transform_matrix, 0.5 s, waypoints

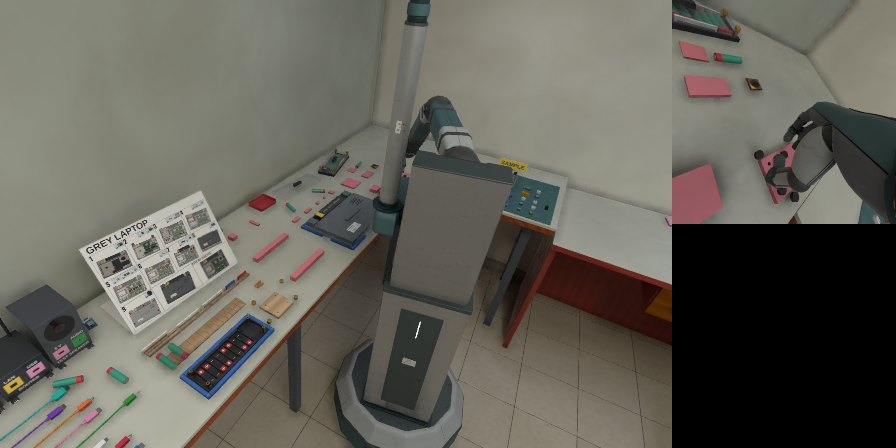R 739 238 865, 0 0 -100, 95 31 0, 14, tips 18 26 106, 18 67 108, 6 44 74. Base. Camera -998 52 1737, 78 23 -58, 32 -95 5
matrix: -0.312 0.950 -0.003 0.739 0.950 0.312 -0.002 0.238 -0.001 -0.004 -1.000 0.865; gripper: 0.014; thumb: 0.018 0.026 0.106; index: 0.018 0.067 0.108; middle: 0.006 0.044 0.074
base: 0.000 0.000 0.000

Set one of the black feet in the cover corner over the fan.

matrix: -0.319 0.948 -0.005 0.737 0.948 0.319 -0.002 0.246 -0.001 -0.005 -1.000 0.804; middle: 0.006 0.044 0.073
